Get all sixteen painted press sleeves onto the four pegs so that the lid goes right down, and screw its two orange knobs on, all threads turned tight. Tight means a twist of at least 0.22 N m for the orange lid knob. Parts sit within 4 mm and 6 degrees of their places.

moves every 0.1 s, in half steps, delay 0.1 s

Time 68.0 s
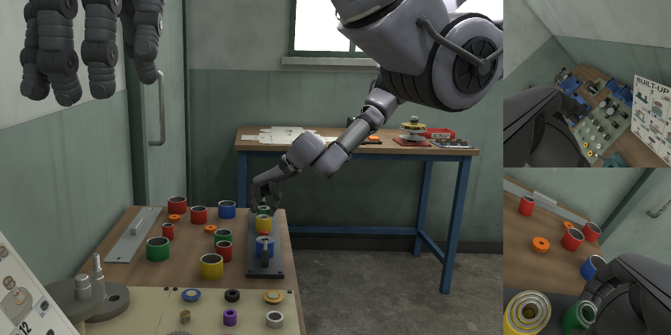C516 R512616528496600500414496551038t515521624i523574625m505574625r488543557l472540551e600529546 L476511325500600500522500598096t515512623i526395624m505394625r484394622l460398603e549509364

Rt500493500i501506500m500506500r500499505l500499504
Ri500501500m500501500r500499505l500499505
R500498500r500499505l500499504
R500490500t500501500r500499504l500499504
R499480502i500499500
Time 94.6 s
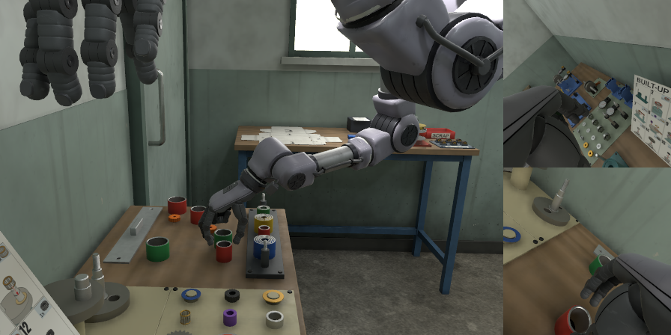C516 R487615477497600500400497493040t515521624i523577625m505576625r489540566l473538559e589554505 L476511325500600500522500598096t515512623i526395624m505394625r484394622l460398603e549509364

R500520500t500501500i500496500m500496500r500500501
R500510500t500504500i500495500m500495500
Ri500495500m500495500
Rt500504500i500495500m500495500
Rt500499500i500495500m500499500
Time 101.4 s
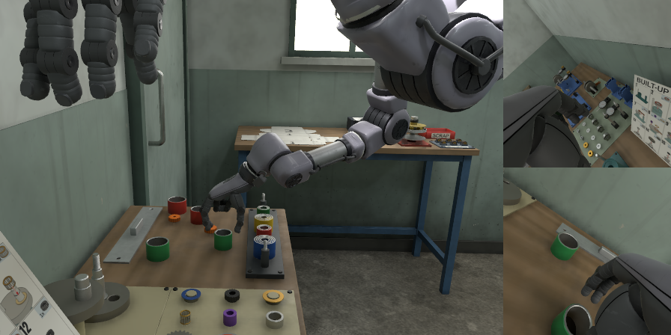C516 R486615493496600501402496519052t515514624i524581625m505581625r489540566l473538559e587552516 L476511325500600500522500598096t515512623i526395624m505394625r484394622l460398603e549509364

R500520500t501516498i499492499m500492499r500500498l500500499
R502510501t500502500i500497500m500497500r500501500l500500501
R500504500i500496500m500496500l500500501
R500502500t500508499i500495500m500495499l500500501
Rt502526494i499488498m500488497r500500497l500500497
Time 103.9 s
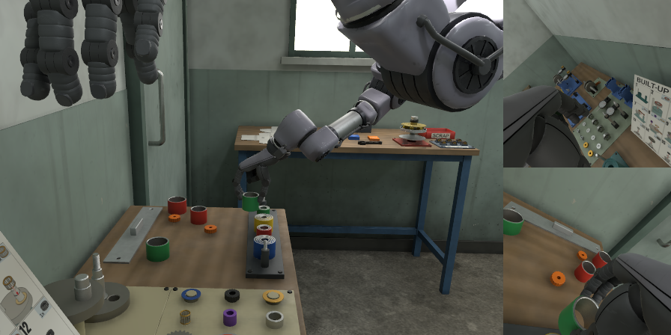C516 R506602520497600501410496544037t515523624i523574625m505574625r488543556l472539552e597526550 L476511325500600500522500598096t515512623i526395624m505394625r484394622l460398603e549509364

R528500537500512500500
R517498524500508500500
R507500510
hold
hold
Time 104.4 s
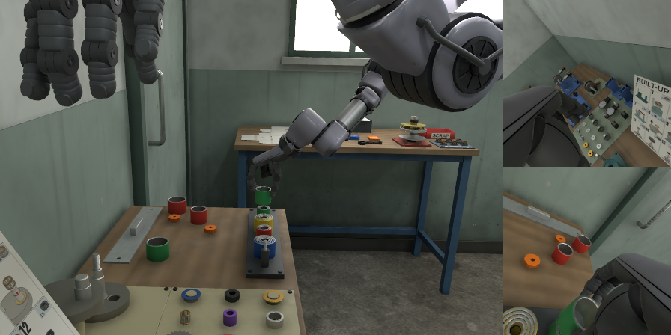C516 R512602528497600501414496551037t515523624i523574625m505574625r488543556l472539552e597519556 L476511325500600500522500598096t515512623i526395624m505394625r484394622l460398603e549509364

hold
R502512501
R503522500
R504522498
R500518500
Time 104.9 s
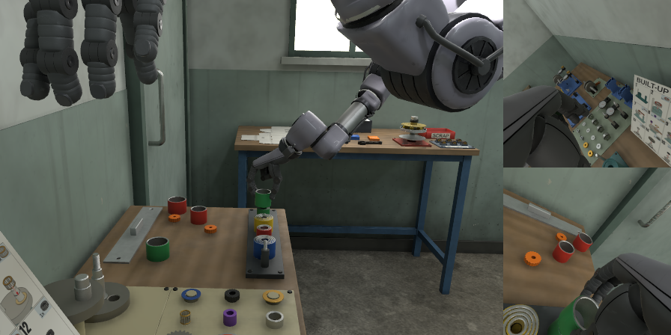C516 R512605528497600502414496551037t515523624i523574625m505574625r488543556l472539552e598522553 L476511325500600500522500598096t515512623i526395624m505394625r484394622l460398603e549509364

R499524502
R500532500
R501536498
R500536500t503530490i499484496m500485495l500501499
R499524502t501510498i500494499m500495499
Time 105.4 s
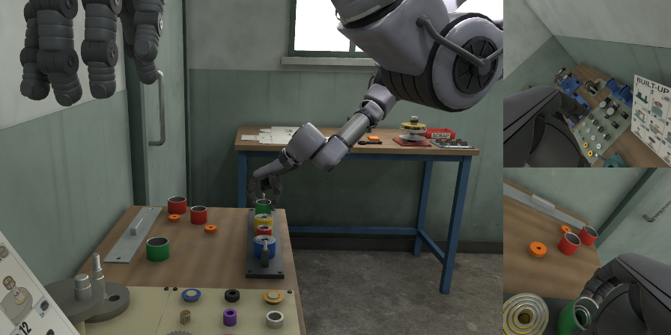C516 R512613528497600502414496551037t515523624i523574625m505574625r488543556l472540552e600529546 L476511325500600500522500598096t515512623i526395624m505394625r484394622l460398603e549509364

R499512502t500499500i500501500m500500501l500499500
Rm500501500l500499501
Ri500501500
Rt500501500i500501500m500501499
Rt500498500i500503500m500503500
Rt500493500i501507500m500507500r500499503l500499502
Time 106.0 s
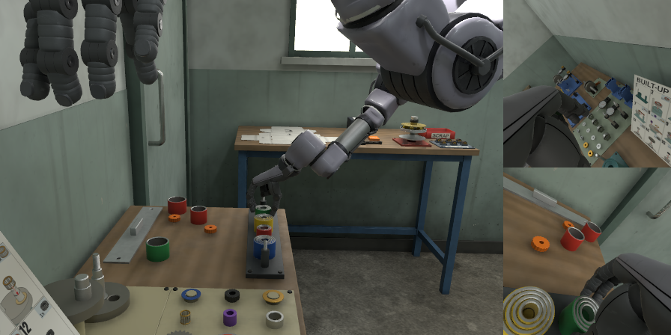C516 R512616528497600502414496551044t515519624i523578625m505578625r488543556l472539552e600530545 L476511325500600500522500598096t515512623i526395624m505394625r484394622l460398603e549509364

Rt501488499i501509500m500509500r500498506l500499504
Rt500492500i501506500m500506500r500497507l500499505
Rt500497500i500501500m500501500r500499506l500499505
R500498500i500498500r500500504
R500488500m500498500
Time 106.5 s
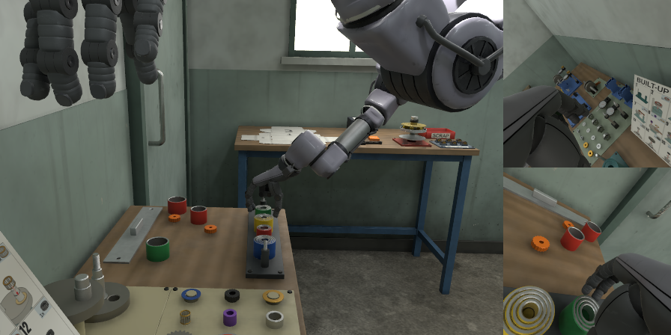C516 R512616528497600502414496551059t515510624i524584625m505584625r489540564l473538558e600530545 L476511325500600500522500598096t515512623i526395624m505394625r484394622l460398603e549509364

R500476500t500499500m500499500l500500501
R492454501t500499500r500500501
R477440501
R442460506500498500500
R409490507500494500500
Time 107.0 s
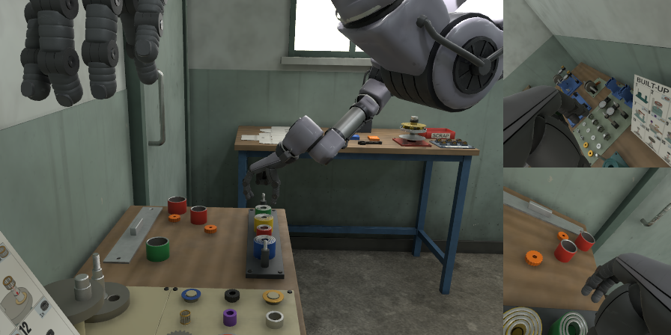C516 R506605529497600501414496551059t515510624i524583625m505583625r489540566l473538559e593524554 L476511325500600500522500598096t515512623i526395624m505394625r484394622l460398603e549509364

R392510507500494500500
R393516505500494500500
R398518506500494500500
R399516507502494501500
R414512508502496501500
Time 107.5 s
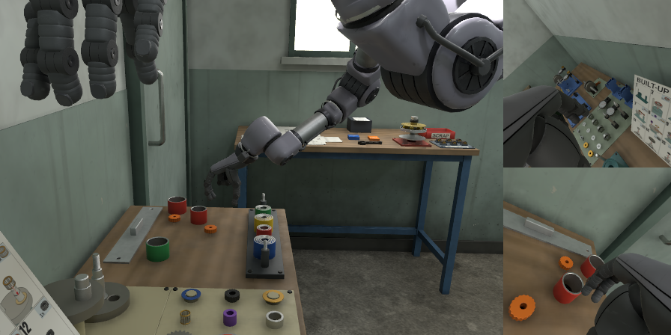C516 R477609531497600501411497545059t515510624i524583625m505583625r489540566l473538559e573534548 L476511325500600500522500598096t515512623i526395624m505394625r484394622l460398603e549509364

R435510505
R456508503502498501500
R472506502
R489504502500498500500
hold
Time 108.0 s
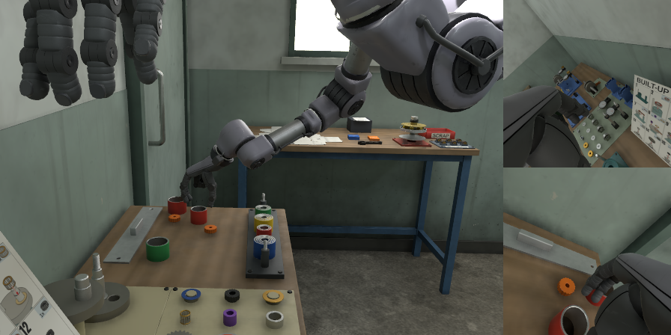C516 R466611532497600501410497543059t515510624i524583625m505583625r489540566l473538559e565538543 L476511325500600500522500598096t515512623i526395624m505394625r484394622l460398603e549509364

hold
hold
R501512498t500502500i500498500m500499500
R501526498t500504500
R501532498t501511500i500495500m500495500r500500498l500500499
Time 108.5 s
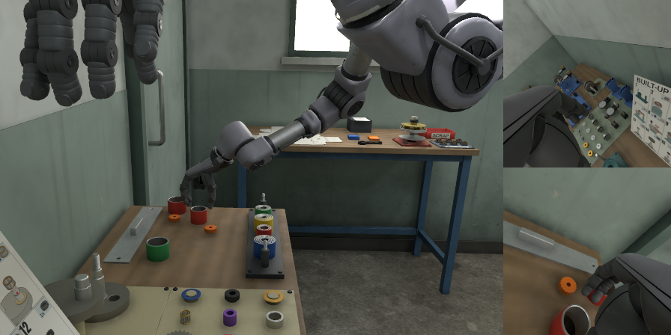C516 R466614532497600501410497543056t515511624i524582625m505583625r489540566l473538559e565540541 L476511325500600500522500598096t515512623i526395624m505394625r484394622l460398603e549509364

R500528500t500502500i500497500m500497500r500499500l500500501
R502520501t500503500i500495500m500495500r500500501
R500510500t500503500i500495500m500495500r500500501l500500501
Rt500504500i500495500
Rt500504500i500501500m500495500
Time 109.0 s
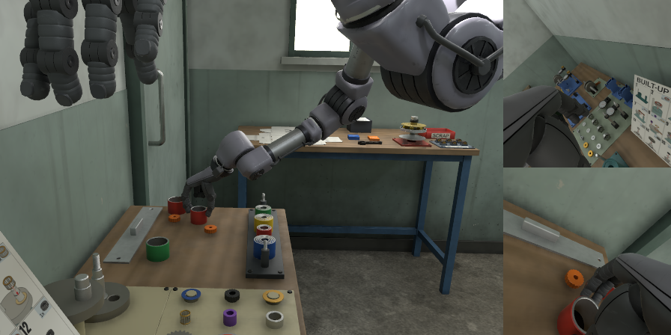C516 R466618531497600501410496543043t515518624i523576625m505576625r489540566l473538560e565542538 L476511325500600500522500598096t515512623i526395624m505394625r484394622l460398603e549509364

Rt500506499i500497499m500497499l500500499
Rt501522495i499489498m500490497r500500498l500500498
Rt503536488i499482496m500483494r500500497l500500497
Rt504539486i498480495m500481493r500500497
Rt504539486i498479495m500480493r500500497l500500498
Rr500500497l500500498
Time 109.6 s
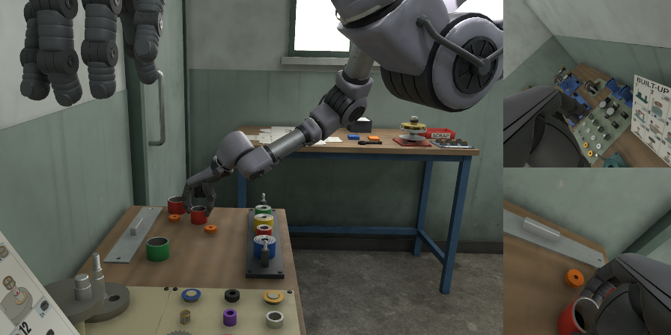C516 R466618531497600502410496543039t515521624i523574625m505575625r489540563l473538557e565542538 L476511325500600500522500598096t515512623i526395624m505394625r484394622l460398603e549509364

Rr500500497l500500498
Rt505539485r500500497l500500498
hold
R500492500t506539485r500501497l500501498
R500478500
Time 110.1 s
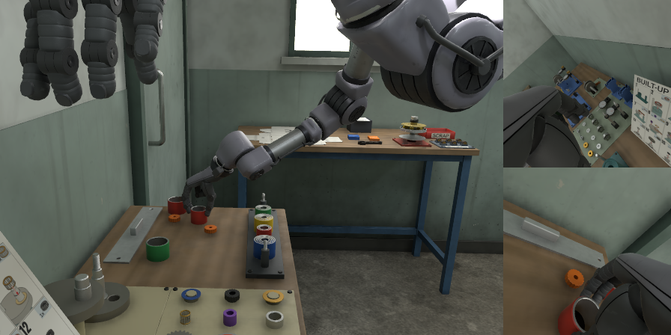C516 R466618531497600501410497543039t514521624i523574625m505575625r489540559l473538554e565542538 L476511325500600500522500598096t515512623i526395624m505394625r484394622l460398603e549509364

R501458498
R506442495r500501499l500501498
R525444479500492500500
R547458462500484500500
R564478447500478500500
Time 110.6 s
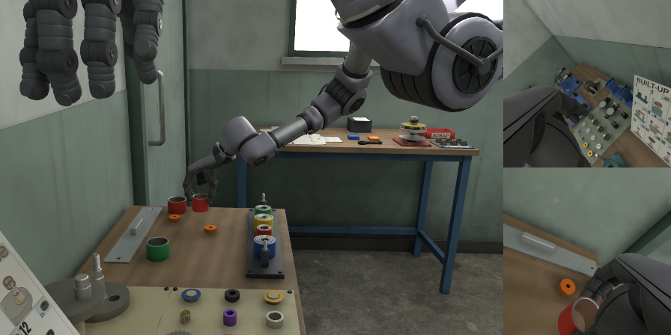C516 R470606528496600502408496540039t515521624i523574625m505575625r488542556l472539551e569535548 L476511325500600500522500598096t515512623i526395624m505394625r484394622l460398603e549509364

R573488439500474500500
R576494438498474499500
R577494437498474499500
R577494437500474500500
R577494437500474500500
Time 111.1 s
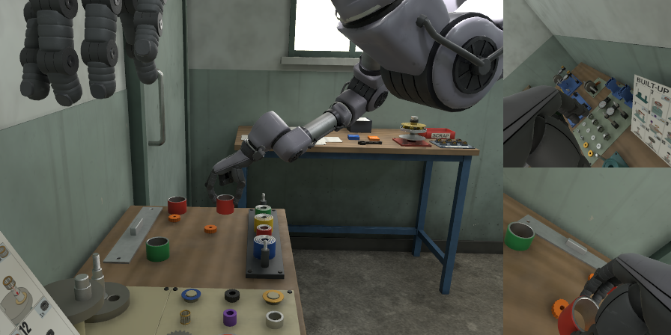C516 R490603512496600501402496517039t515521624i523574625m505575625r488542556l472539551e588535544 L476511325500600500522500598096t515512623i526395624m505394625r484394622l460398603e549509364

R573494439498474499500
R565496446498478499500
R554496455498482499500
R544496462498484499500
R529496476500490500500
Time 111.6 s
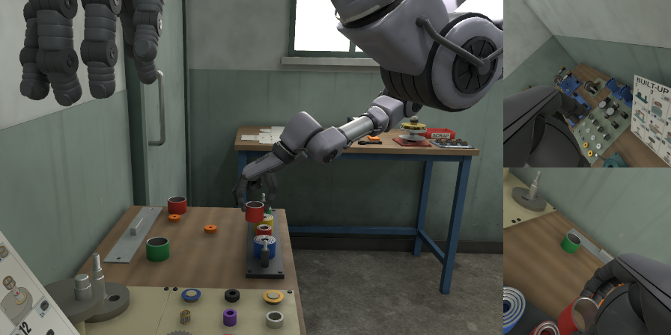C516 R508602497496600500400496497039t515521624i523574625m505575625r488542556l472539551e607537532 L476511325500600500522500598096t515512623i526395624m505394625r484394622l460398603e549509364

R516498487500494500500
R507500493
hold
Rt506539485r500501500l500501499
hold
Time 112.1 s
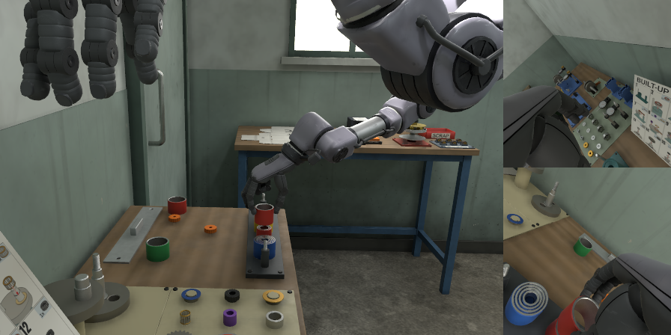C516 R511602494496600500400496493039t515521624i523574625m505575625r488542556l472539551e609537530 L476511325500600500522500598096t515512623i526395624m505394625r484394622l460398603e549509364

R500500500
R501510498498500499500
R503520500497500498500
R502522501
R500518500
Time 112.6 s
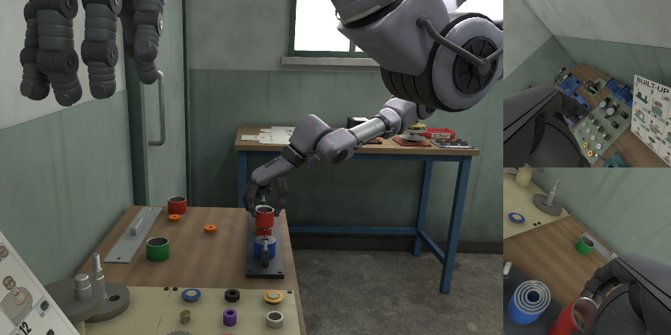C516 R512605494497600498400497493039t516521624i523574625m505574625r488543556l472540550e609537529 L476511325500600500522500598096t515512623i526395624m505394625r484394622l460398603e549509364

R500524500
R500532500
R500536500
R500536500t504530491i499484497m500485496
R500526500t501511498i500494499m500495499
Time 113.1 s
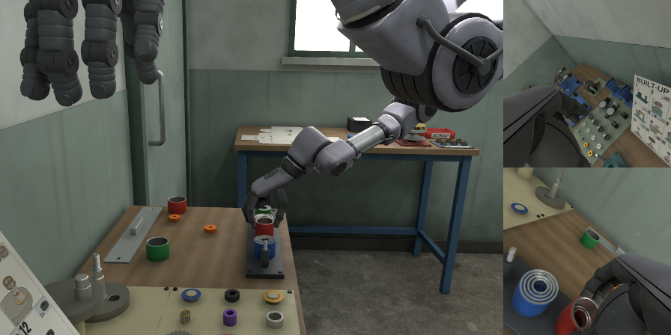C516 R511613494497600498400497493039t516521624i523574625m505575625r488543556l472540550e608540526 L476511325500600500522500598096t515512623i526395624m505394625r484394622l460398603e549509364

R500512500t500499500i500501500m500501500
hold
Ri500501500m500501500
Rt500500499i500501500
R500502500t500498500i500503500m500503500
Rt500493500i501507500m500507500r500499503l500499503
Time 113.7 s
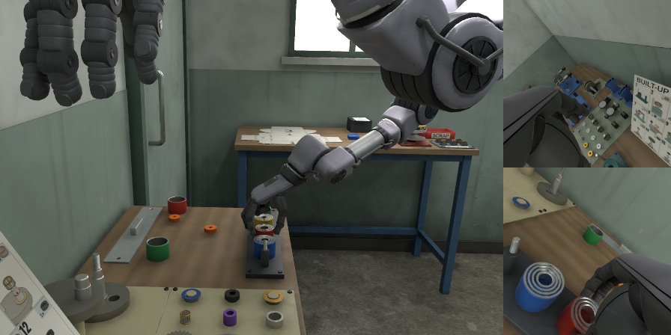C516 R511615494497600498400497493044t516518624i523577625m505577625r488543556l472540550e608540525 L476511325500600500522500598096t515512623i526395624m505394625r484394622l460398603e549509364

R500500500t500490500i501509500m500510500r500499505l501498505
Rt499493500i501506500m500506500r500499505l501498506
Rt499497500i500501500m500502500r500499505l500499505
R500498500m500498500r500499505l500499504
R500490500t500501500r500499504
